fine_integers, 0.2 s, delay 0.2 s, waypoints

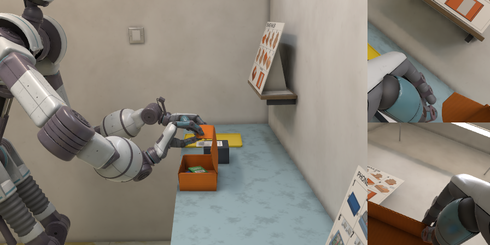R 699 -137 961, 98 19 -10, 10 2 99, 0, tips 21 49 152, 29 67 154, 5 67 154. L 736 98 898, 55 -72 -43, -79 -61 0, 3, tips 22 -46 153, 30 -70 155, 6 -70 154. Base. Camera 604 -1655 1388, 3 97 -24, 100 -4 -3
69901,-13680,96096,11819,14329,12940,0,2061,4894,15229,2890,6671,15438,524,6657,15405,73634,9802,89768,20804,-10268,13146,345,2172,-4594,15340,2952,-7006,15462,632,-6953,15402,0,0,0

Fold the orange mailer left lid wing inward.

70092,-13622,95914,11881,14428,12881,73,2531,6895,14432,2876,5351,14892,624,5454,14704,78959,8068,89977,20884,-10058,13193,355,2156,-4604,15340,2951,-7064,15494,628,-6998,15494,8,-4,-1
